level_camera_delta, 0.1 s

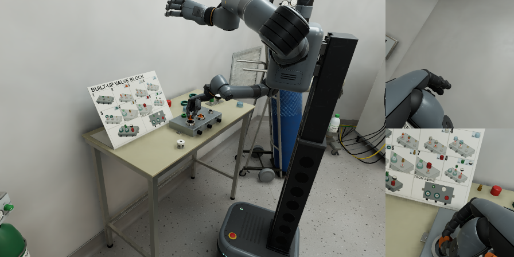R 20 551 1187, -24 89 -39, -73 10 68, 0, tips 17 36 123, 24 57 125, 6 45 64, -14 43 56. L -38 53 1099, -43 21 88, 88 33 35, 96, tips 17 13 122, 29 -106 123, 6 -107 125, -18 -107 121. Base. Camera 1493, 2 47 88, 100 -5 0

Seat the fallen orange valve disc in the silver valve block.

R501507499498500500500t503509497i499491497m500500500r500500500 L500500500 B500500500
